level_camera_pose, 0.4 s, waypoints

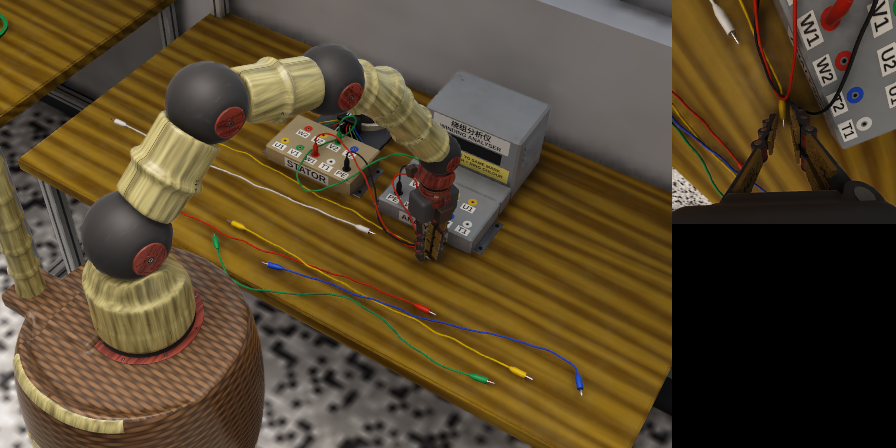R 203 1481 1309, -1 100 0, 85 1 52, 20. Base. Camera 1511, 0 73 68, 100 -1 0
R551870577499600500585501552020 B500500500

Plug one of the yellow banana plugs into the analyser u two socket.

R547873582499600500585500552000
